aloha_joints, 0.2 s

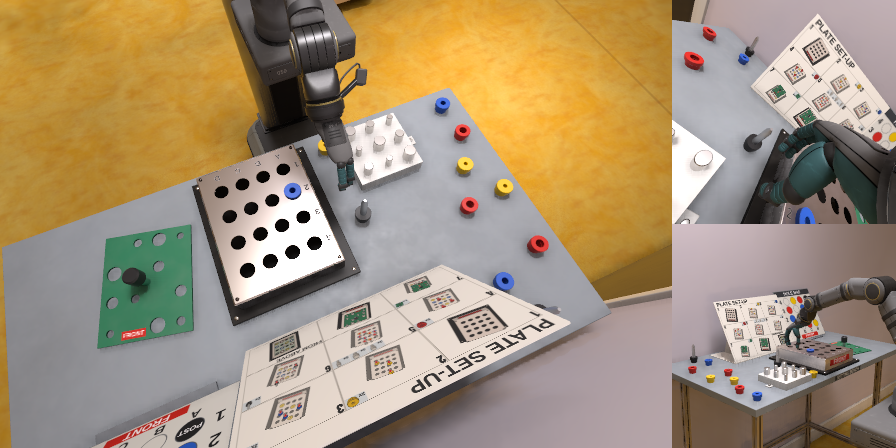R joints 4 28 -3 84 2 32 0, 616 -52 102, 0 0 -100, 99 -13 0, 46, tips 12 10 104, 18 68 105, 3 69 105. Torso joints 493. Base. Camera 926 -187 660, -35 13 -93, 39 92 -1
[0.071, 0.481, -0.058, 1.461, 0.034, 0.554, -0.003, 0.57, 0.012, 0.010, 0.104, 0.018, 0.068, 0.105, 0.003, 0.069, 0.105, 0.493, 0.000, 0.000, 0.000]

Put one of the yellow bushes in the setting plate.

[-0.055, 0.520, -0.044, 1.409, -0.014, 0.568, 0.062, 0.57, 0.012, 0.010, 0.104, 0.018, 0.069, 0.105, 0.003, 0.069, 0.105, 0.493, 0.000, 0.000, 0.000]
